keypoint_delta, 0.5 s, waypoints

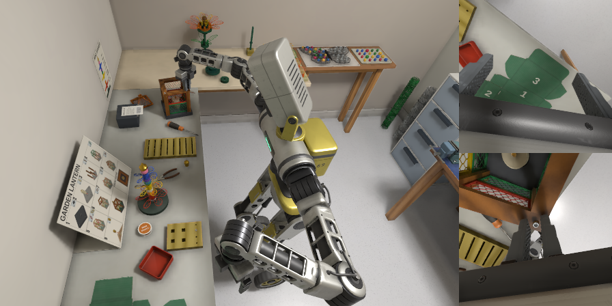R -185 937 1274, 0 100 0, 61 0 79, 16. L 46 786 258, 0 100 0, 52 0 -86, 110. Base. Camera 1925, 4 76 65, 100 -5 0

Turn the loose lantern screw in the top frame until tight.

R500500500495500520505500480 B500500500
